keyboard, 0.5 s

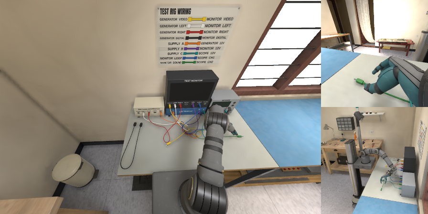R 525 656 415, 73 68 4, 5 0 -100, 20, tips 13 17 105, 13 62 105, 5 37 62. Base. Head -3 45. Camera 718, 0 71 71, 100 0 0

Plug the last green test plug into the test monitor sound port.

> d27 f13 s5 q2 x4 thumb 0 2 0 index 0 -2 0
